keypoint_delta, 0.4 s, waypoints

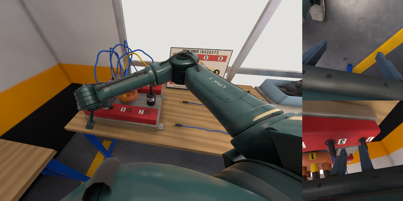R -255 352 343, -35 74 58, -92 -16 -35, 27. L -362 893 -189, 2 100 0, -94 2 -33, 110. Base. Head -20 43. Camera 1319, 0 68 73, 100 0 0

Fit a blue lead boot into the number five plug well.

R607486504505537446498511485 L500500500 B500500500
